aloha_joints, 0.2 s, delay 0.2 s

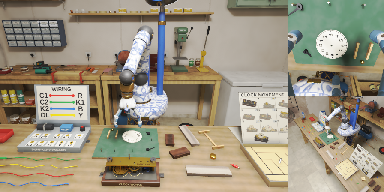R joints -27 19 -39 118 17 47 94, 446 -45 144, 1 0 -100, -44 -90 -1, 128, tips 0 -72 147, 62 36 146, -62 36 146. Torso joints 579. Base. Camera 1315 72 651, -93 -3 -38, -3 100 0
[-0.466, 0.340, -0.676, 2.060, 0.291, 0.820, 1.642, 0.90, 0.000, -0.072, 0.147, 0.062, 0.036, 0.146, -0.062, 0.036, 0.146, 0.579, 0.000, 0.000, 0.000]

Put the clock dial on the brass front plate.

[-0.480, 0.362, -0.649, 2.267, 0.379, 0.610, 1.702, 0.90, 0.000, -0.071, 0.147, 0.062, 0.036, 0.146, -0.062, 0.036, 0.146, 0.579, 0.000, 0.000, 0.000]
